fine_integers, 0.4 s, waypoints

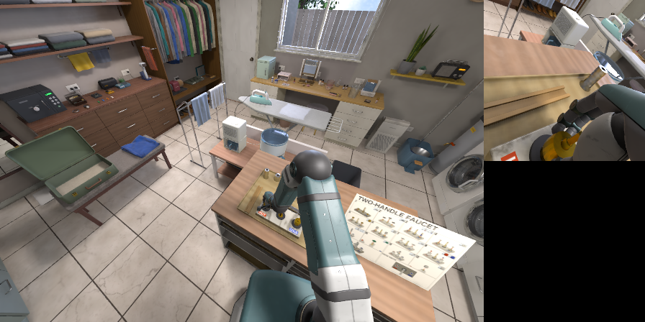R 520 220 76, -2 8 -100, 95 30 0, 24, tips 8 28 123, 25 65 125, 7 69 125. Base. Camera 17 200 941, 66 22 -72, 32 -95 0
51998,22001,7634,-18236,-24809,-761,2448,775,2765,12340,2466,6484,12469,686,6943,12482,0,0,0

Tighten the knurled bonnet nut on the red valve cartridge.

52141,21661,7671,-19592,-22641,-1870,867,2282,6261,10844,2136,4980,11920,492,4860,11684,-1,0,-4
